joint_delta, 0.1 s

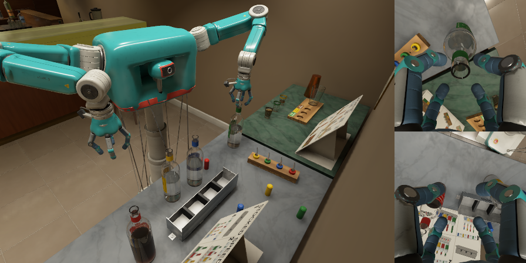R joints 96 87 -94 124 103 -76 -20, 369 -338 357, 0 1 -100, 31 95 1, 56, tips 0 -35 123, 35 0 123, 0 35 123, -35 0 123. L joints 98 87 -110 135 -89 63 -92, 314 326 285, -1 -1 -100, -91 -42 1, 49, tips 0 31 123, 31 0 123, 0 -31 123, -31 0 123. Torso joints 658. Base. Camera 942 -462 814, -62 51 -59, 62 78 2

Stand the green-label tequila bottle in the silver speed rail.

R500500500500500500500501t500500500i500500500m500500500r500500500 L462477490491455474520494t500495499i493500498m500507498r507500498
